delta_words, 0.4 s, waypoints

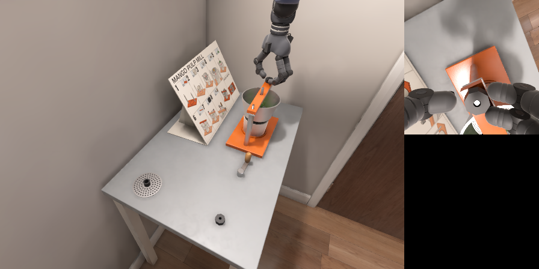R 261 416 774, 0 100 0, 54 0 -84, 33, tips 0 -29 159, 15 27 160, -15 27 160. Base. Camera 618, -1 68 74, 100 1 0

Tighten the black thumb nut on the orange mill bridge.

R down 1 near 2 ccw 44 open 1t500500500i500499500m500500500 B500500500
